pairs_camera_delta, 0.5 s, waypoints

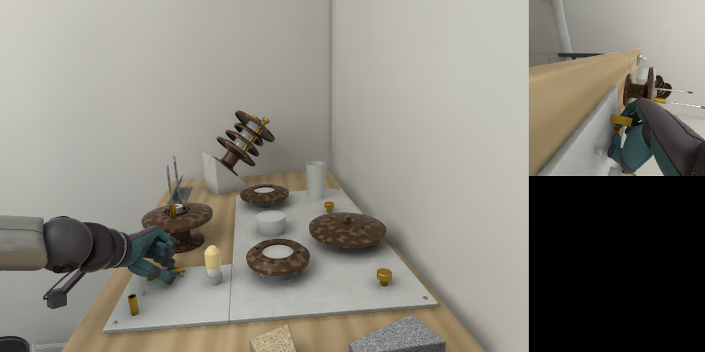R -168 189 691, 77 52 36, -26 -26 93, 3, tips 17 34 105, 18 59 106, 6 44 67, -10 40 60, -21 39 54. Base. Camera 1197, -5 -96 -28

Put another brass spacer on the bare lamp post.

position x=-1 y=-17 z=-7 rotation rx=-0.1 ry=+0.0 rz=+0.1 grip=-2 thumb thumb_x=+0 thumb_y=+1 thumb_z=+0 index index_x=+0 index_y=-4 index_z=+0 middle middle_x=+0 middle_y=+0 middle_z=-2 ring ring_x=+0 ring_y=+2 ring_z=-2 little little_x=+0 little_y=+2 little_z=-2 | base forward=+0 left=+0 turn_left=+0.0
